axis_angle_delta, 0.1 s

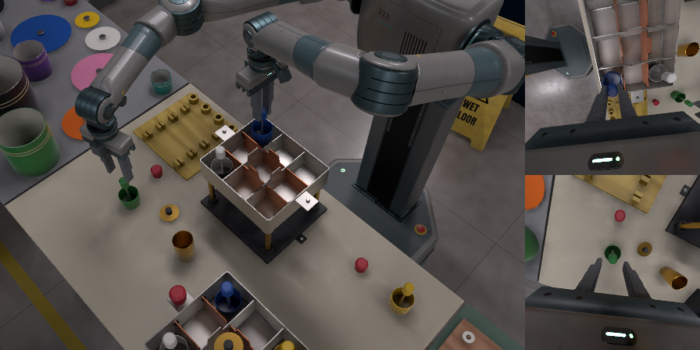R 784 -359 953, 1 0 -100, -26 97 0, 50. L 446 -164 1083, 0 0 -100, 100 -1 0, 23. Base. Camera 1089 481 2111, -40 -40 -82, -71 70 1

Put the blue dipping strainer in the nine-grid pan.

right position: 0.0 0.0 0.0
left position: 0.0 0.0 -3.0; rotation: -0.79 -0.48 0.38 0.1; gripper: 1.3
base: 0.0 0.0 0.0
